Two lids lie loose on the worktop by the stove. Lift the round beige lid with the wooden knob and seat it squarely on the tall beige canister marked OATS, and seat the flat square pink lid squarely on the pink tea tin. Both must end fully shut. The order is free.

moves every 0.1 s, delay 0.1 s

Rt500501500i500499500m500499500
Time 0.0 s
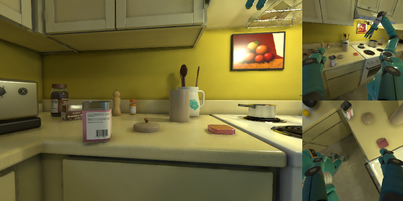C502 R551442317458590512553513584126t500425646i512574647m488574647e620441280 L452435240555507584584497446126t500575645i512426647m488426647e381483155

R500505504500502500500t500509500i500491500m500491500
R499513511501505499500t500512500i500488500m500488500
R498522518503509499500t500511500i500489500m500489500
R498530525503512499500t500508499i500490499m500490499
R499534529504514499500t500507500i500496500m500496500
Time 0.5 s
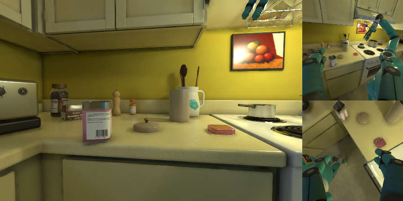C502 R550451324461590520563511577105t500438646i512560647m488560647e622442276 L452435240554507584584497446126t500575645i512426647m488426647e381483155

R500536531504515498500i500496500m500496500e503506499
R501537531504516498500t500499500i500497500m500497500e502506502
R502537531504516499500t500508502i500489501m500489501e500500499
R504536530505517498500t500501500i500500499m500500499e499495497
R504536529505517498500t500510500i500493500m500493500
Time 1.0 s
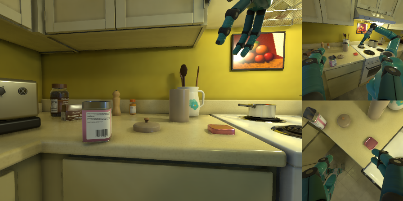C502 R552471342472589536584504555089t500445647i512551647m488551647e622442276 L452434240554507584584497446126t500575645i512426647m488426647e381483155

R505536528504516498500t500498498i500504499m500504499
R506536527504516498500t500497499i500503500m500503500
R507536526505517499500
R507535525505517499500t500498500
R508535523505517498500
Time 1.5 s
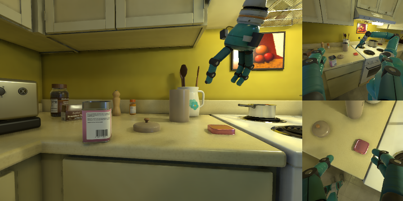C502 R555491357489586549596498526095t500444646i512555647m488555647e619439281 L452435240554507584584497446126t500575645i512426647m488426647e381483155

R508535523504516498500
R508533521504515498500
R508531518504514499500
R507526514503512499500
R505520510503510499500
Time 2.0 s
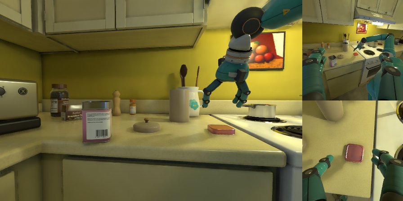C502 R560508368505583555600494499095t500444646i512555647m488555647e614441292 L452435240554507584584496446126t500575645i512426647m488426647e381483155

R503513507502507499500
R502507504
R501503502
R500502500500501500500
hold
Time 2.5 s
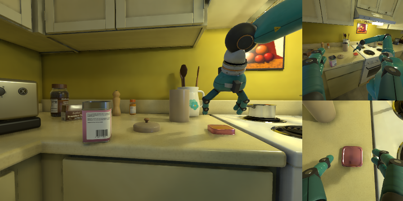C502 R561512370510582556599494492095t500444646i512555647m488555647e613443296 L452435240554507584584497446126t500575645i512426647m488426647e381483155

hold
R500501500
R501506503500499500500
R501513507500498499500
R501520508
R500525506500499500500
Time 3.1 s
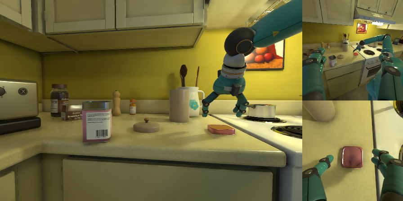C502 R561516373510582556600493493095t500444646i512555647m488555647e612444298 L452435240554507584584497446126t500575645i512426647m488426647e381483155

R500523503
R500518500
R500513499
R500508500
R500504500
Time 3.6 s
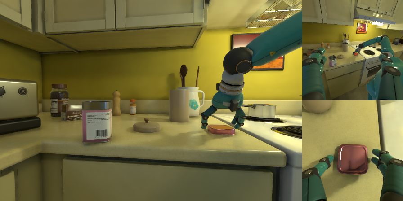C502 R561526374509582557600493494095t500444646i512555647m488555647e611447302 L452435240554507584584496446126t500575645i512426647m488426647e381483155

hold
hold
Rt500511500m500491500
Rt500514500m500482501
Rm500482500
Rt500507500m500483500
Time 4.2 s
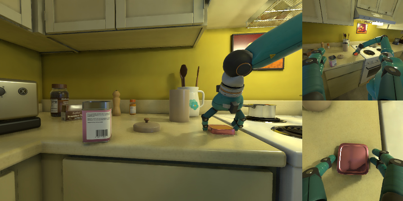C502 R561527374509582556600493494082t500452646i512555647m488547647e611447302 L452435240554507584584497446126t500575645i512426647m488426647e381483155

Rt500513499m500482499
hold
hold
hold
hold
R500492500
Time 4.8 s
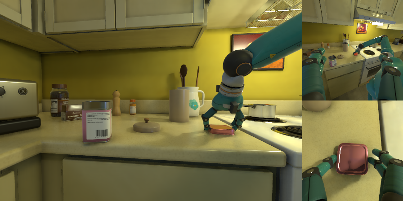C502 R561527374509582557600493494081t500453646i512555647m488545648e611447302 L452435240554507584584496446126t500575645i512426647m488426647e381483155

R498482499501499500500
R491473496501497501500
R483467492501496502500
R476464489502495502500
R472464487503494502500
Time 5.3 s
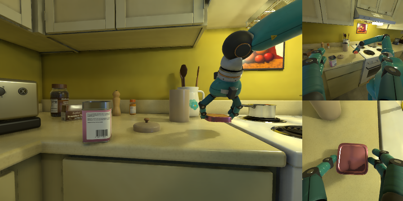C502 R554512370504581559600495500081t500453645i512555647m488545648e612443298 L452435240554507584584497446126t500575645i512426647m488426647e381483155

R467468484502493503500
R463473482502493503500
R460479481502494503500
R458483481502494503500
R457485481502494502500
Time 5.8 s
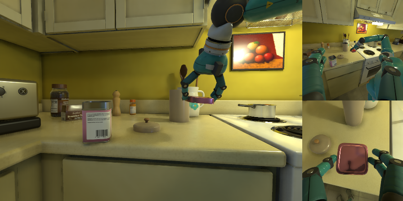C502 R534498360493578562599500512081t500453645i512555647m488545648e609447303 L452435240554507584584496446126t500575645i512426647m488426647e381483155

R457487480502495502500
R456488479502495503500e472519534
R456489480502494503500e467518533
R456489480502494502500e461518533
R457491480502495502500e456515530
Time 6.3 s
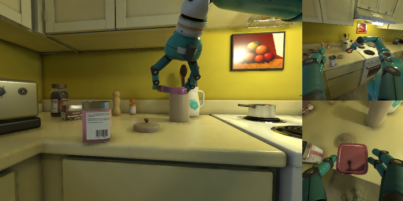C502 R510491349483575564597503522081t500453645i512555647m488545648e593458322 L452435240554507584584497446126t500575645i512426647m488426647e381483155

R460490481502495502500
R465490483502495502500
R472494486501496501500
R478495490501497501500
R486497494
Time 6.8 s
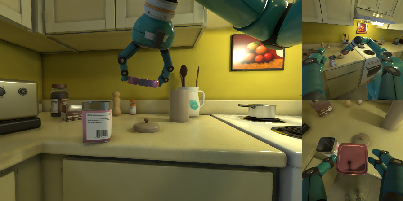C502 R492487341476573564595505530081t500453645i512555647m488545648e573462332 L452435240554507584584496446126t500575645i512426647m488426647e381483155

R494499497500499501500
R498499498
R499500499
R499500500
hold
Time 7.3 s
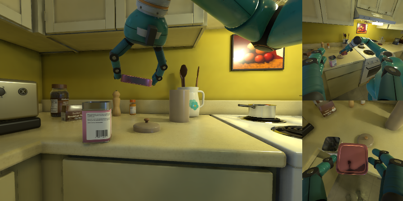C502 R490487340475572564595506531081t500453645i512555647m488545648e571462332 L452435240554507584584496446126t500575645i512426647m488426647e381483155

hold
R488502504500501500500
R474504509500503500500e472501506
R461506513500504499500e461497506
R455506515501504499500
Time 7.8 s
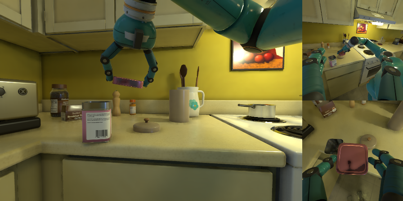C502 R485490342477573564596505528081t500453645i512555647m488545648e565464333 L458437237553507584585496447126t500575645i512426647m488426647e388485152

R457509514501504500500
R464513513501503500500
R475516510
R485518506
R494516503500500501500
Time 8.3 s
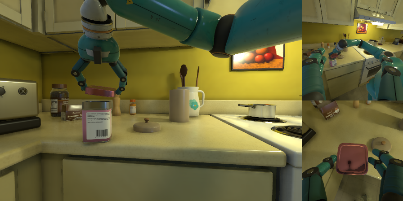C502 R463495350481572566597504523081t500453645i512555647m488545648e543466335 L452435240554507584584496446126t500575645i512426647m488426647e381483155

R497512502
R496507503
R493503505
R492501506
R493501506500500499500
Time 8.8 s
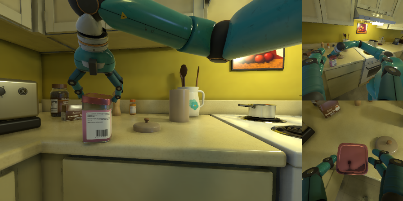C502 R460499353481573566597505523081t500453645i512555647m488545648e541468335 L452435240554507584584496446126t500575645i512426647m488426647e381483155

R494501504497500496500
R496503502494500492500
R498504502493500490500
R498506501493500490500
R499507501
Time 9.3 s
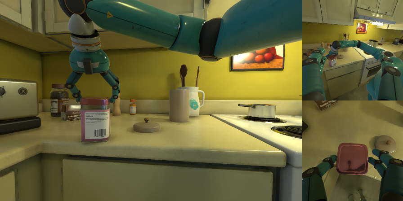C502 R458501354492581558597494523081t500453645i512555647m488545648e535467334 L452435240554507584584496446126t500575645i512426647m488426647e381483155

R500507500499500498500
R501505500
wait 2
R501501500t500509500m500487500
R501499500t500503500m500495500
Rt500499500i500501500m500501500
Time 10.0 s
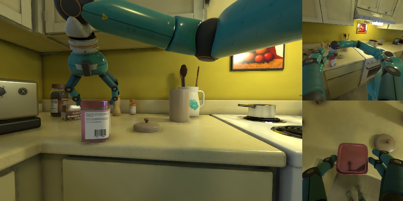C502 R458502354493581558597492523081t500453645i512555647m488546648e534468334 L452435240554507584584496446126t500575645i512426647m488426647e381483155

R500498501t500498500i500503500m500502500
R500494500t500498500i500502500m500502500
R500490500i500499500
R497486500t500499500i500496500m500501500e498486498
R491483500t500497500m500503500e492478495
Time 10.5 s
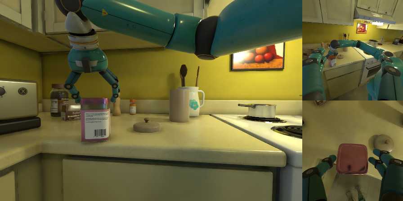C502 R458499354493581558597492523085t500450645i512556647m488548648e534464333 L452434240554507584584497446126t500575645i512426647m488426647e381483155

R482488498m500504499
R474496496t500497500m500504499
R474503497t500498500
R479505498
R488508498t500499500
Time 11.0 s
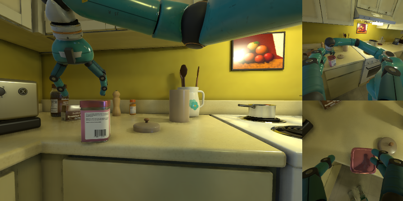C502 R447496353493582557597492523089t500447646i512553647m488552647e523461329 L452435240554507584584496446126t500575645i512426647m488426647e381483155

R495510499
R499509500
R500507500
R501507500
R501508500
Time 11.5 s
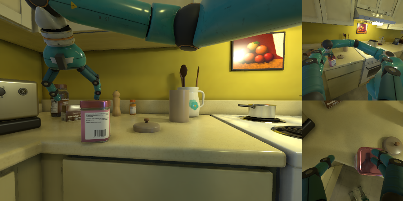C502 R445499352493581558597492523090t500446646i512553647m488553646e521463329 L452435240554507584584497446126t500575645i512426647m488426647e381483155

R501508500
hold
hold
R501502500t500497500i500502500m500502501
R501497500
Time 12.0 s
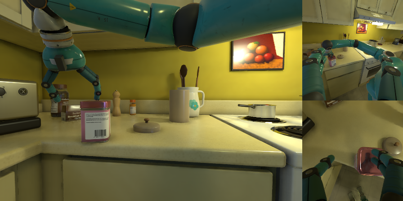C502 R445499352494581558597490523091t500446646i512553647m488554646e521463329 L452435240554507584584496446126t500575645i512426647m488426647e381483155

R502492498
R502488494
R501486491
R501486491e500488498
R500490494e500489498
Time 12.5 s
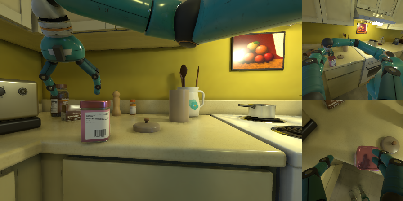C502 R450495346492581558597492524095t500444646i512555647m488556647e527461327 L458437237553507584585497447126t500575645i512426647m488426647e388485152

hold
R500500500
hold
hold
hold
R509500506500499500500t500492500i500509500m500507500
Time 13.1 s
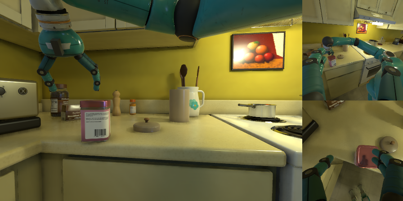C502 R445492349493581558597492523095t500444646i512555647m488556647e521457328 L452434240554507584584497446126t500575645i512426647m488426647e381483155

R520499512500498500500t500486500i500514500m500513500
R531499519501497501500
R537499524501496501500
R541499526501495501500t500497500
R542498526501495501500t500499500
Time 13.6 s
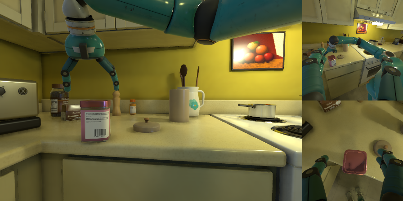C502 R460491358489580558596493528122t500430646i512569647m488569647e542458334 L452434240554507584584496446126t500575645i512426647m488426647e381483155

R543499527501495501500t500501500
R542500527501495501500t500501500
R542502526501495500500
R541506526501495500500
R539515524501495501500
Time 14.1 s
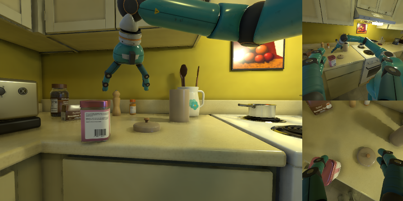C502 R483492372482579559593493537122t500430646i512569647m488569647e569459332 L452434240555507584584496446126t500575645i512426647m488426647e381483155

R534524521501495501500
R524532515501495501500
R514535508501496501500
R506532503501497500500
R502524501501498500500e504504499
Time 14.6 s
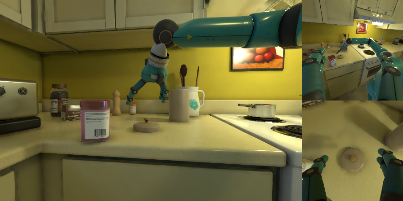C502 R501509378475577558589494546122t500430646i512569647m488569647e588466327 L458437237553507584584496447126t500575645i512426647m488426647e388485152

R500515500e503500499
R500508500
hold
R500502500
hold
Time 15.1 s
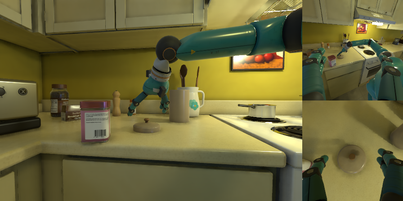C502 R496513380475577559589494546122t500430646i512569647m488569647e583464328 L452435240554507584584496446126t500575645i512426647m488426647e381483155

hold
hold
R498506502
R497513504
R497520505500499501500
R497522503500499501500
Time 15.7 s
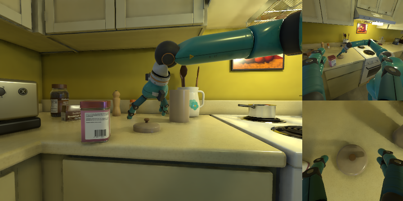C502 R495518382474577559588494546122t500430646i512569647m488569647e582466329 L452435240554507584584496446126t500575645i512426647m488426647e381483155

R499521501
R499517500
R500512500
R500508500
hold
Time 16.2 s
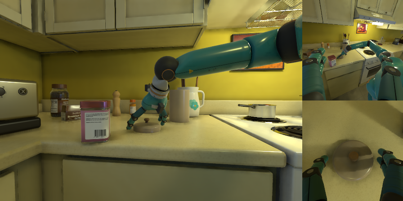C502 R495526382474577559588494547122t500430646i512569647m488569647e582470330 L452435240554507584584497446126t500575645i512426647m488426647e381483155

hold
R500500500
hold
Rt500503500m500496500
Rt500508502m500486503
Rt500508502m500481504
Rt500508501m500481503
Rm500481502
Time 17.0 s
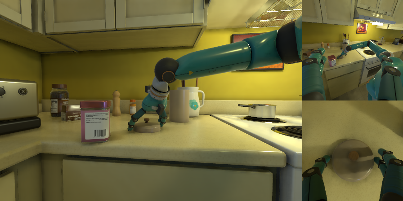C502 R495527382474577559588494547109t500437647i512569647m488556650e582470330 L452435240554507584584496446126t500575645i512426647m488426647e381483155

Rm500481501
Rt500507501m500481501
Rt500511502m500481501
Rt500516503m500481500
Rt500520503
Rt500523504
hold
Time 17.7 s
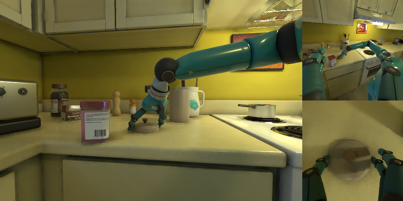C502 R495527382474577559588494547108t500436647i512569647m488553650e581470330 L452435240554507584584496446126t500575645i512426647m488426647e381483155

hold
R501492500
R501481501500501500500
R502468502502503500500
R505459503503506499500
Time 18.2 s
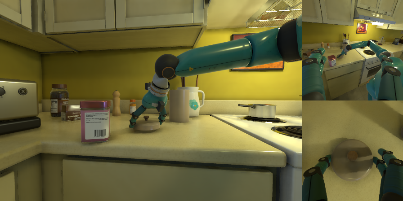C502 R495521382474576559589494546106t500440648i512569647m488556650e582467329 L452435240554507584584496446126t500575645i512426647m488426647e381483155

R508453505504508498500
R510452506505508498500
R515453508505508499500
R521455511505509499500
R526458514505509498500e508484494
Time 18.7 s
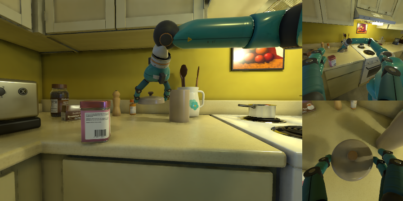C502 R502496386485572568594489532106t500440648i512569647m488557650e583460328 L452435240554507584584496446126t500575645i512426647m488426647e381483155

R529461516505508498500
R529466516505508499500
R527472515504507499500
R522479512503505499500
R517485509502503499500
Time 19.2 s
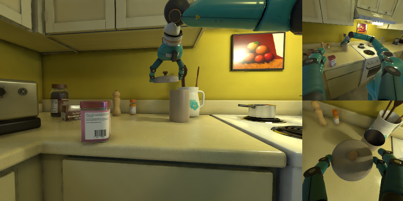C502 R517477394497566575597485517106t500440648i512569647m488557650e587455324 L452435240554507584584496446126t500575645i512426647m488426647e381483155

R511490506502502500500
R506494503501502500500
hold
R500499501
hold
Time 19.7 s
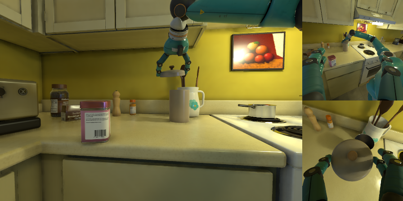C502 R522473396500565576598484514106t500440648i512569647m488557650e588454323 L452435240554507584584496446126t500575645i512426647m488426647e381483155

R500500500
hold
hold
R505502511
R511505523
R517507533
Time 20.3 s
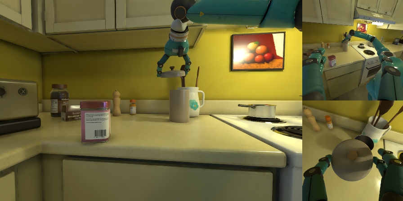C502 R524474401500565576598484514106t500440648i512569647m488557650e589455324 L452435240554507584584497446126t500575645i512426647m488426647e381483155

R520509538
R519511537
R516514532
R510516522
R506517513
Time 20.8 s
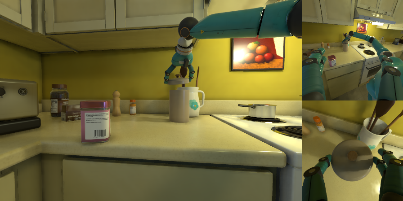C502 R533481419500565576598484514106t500440648i512569647m488557650e587458325 L452435240554507584584496446126t500575645i512426647m488426647e381483155

R503515506
R502512503
R502507505
R503503508
R503501509
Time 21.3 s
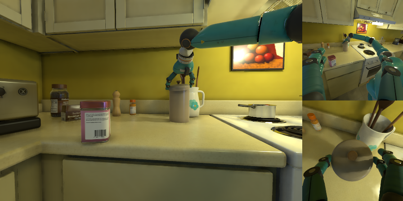C502 R535486422500565576598484514106t500440648i512569647m488557650e587460326 L452435240554507584584497446126t500575645i512426647m488426647e381483155

R504501508
R503501506496500502500
R502502504491500504500
R501503503489500505500
R501506502489500504500
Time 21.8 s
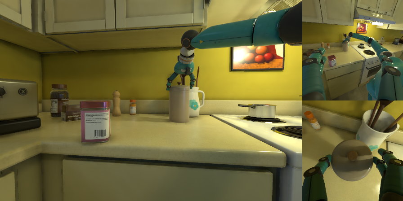C502 R536488425496573569598491515106t500440648i512569647m488557650e583460328 L452435240554507584584497446126t500575645i512426647m488426647e381483155

R500506501493500502500
R500507499
hold
R500502499500500500500
hold
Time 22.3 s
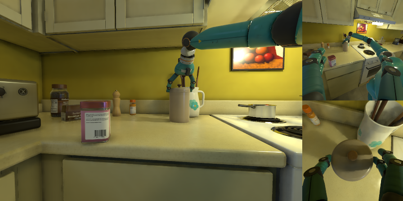C502 R536490425494576564599494516106t500440648i512569647m488557650e582461328 L452435240554507584584497446126t500575645i512426647m488426647e381483155

hold
R500503500
R500504500
hold
R500505500
hold
R500505500
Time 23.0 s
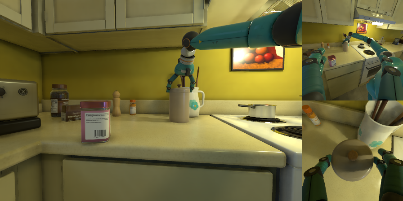C502 R536490425494576565599495516106t500441648i512569647m488557649e582461328 L452435240554507584584496446126t500575645i512426647m488426647e381483155

R500506500
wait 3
R500501501t500508501m500488501 Le502497493
Rt500499500m500500501
Rt500498500i500502500m500501500
R501501500t500497500i500503500m500502500
R501499500i500502500m500502500
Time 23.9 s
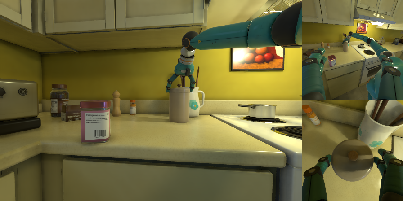C502 R536491425494577564599494516110t500438648i512570647m488559649e581461329 L452435240554507584584497446126t500575645i512426647m488426647e382482154

R500498500i500498500
R500493499m500500501
R500488497t500497500m500501500
R501479494t500495499m500504499
R501472490t500495498m500506498
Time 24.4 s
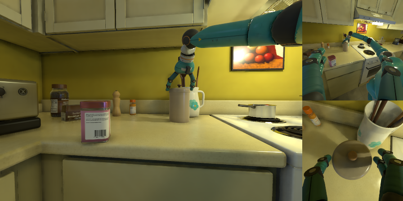C502 R536487424494577564599494516113t500435648i512569647m488561650e582459328 L452435240554507584584497446126t500575645i512426647m488426647e382482154

R501468483t500496498m500506498
R502468475m500505498
R503473467
R504479463
R504484467
